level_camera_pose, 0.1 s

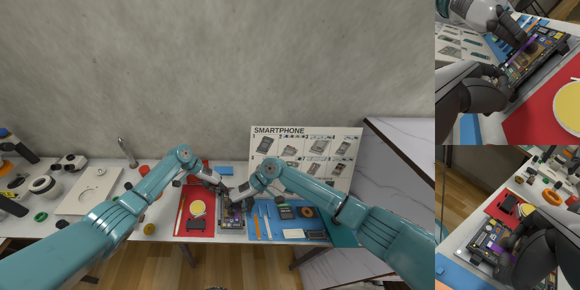R 80 606 267, 2 97 -23, -100 2 1, 5, tips 18 32 107, 18 62 108, 7 44 74. L -21 615 362, 3 100 -1, -100 3 8, 0, tips 33 -78 95, 29 -110 121, 5 -40 64. Base. Camera 645, 0 70 72, 100 0 0
R520652317502597477400502501005t500500500i500500500m500500500 L495654341503600499400503508000t500500500i500500500m500500500 B500500500

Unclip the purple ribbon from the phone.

R518655318502597476400502501005i499500500 L495656340500600500400500508000i498504502
